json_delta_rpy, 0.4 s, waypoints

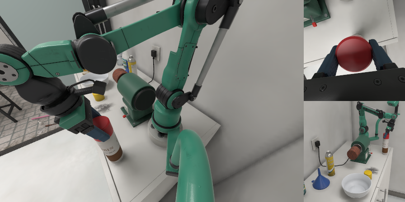R 163 128 177, -24 -19 -95, -62 79 0, 49. Camera 14 257 395, 12 -75 -65, -99 -16 0

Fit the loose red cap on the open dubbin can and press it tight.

{"arm": {"position": {"x": 0.1, "y": 0.1, "z": -1.5}, "grip": 1.00}}
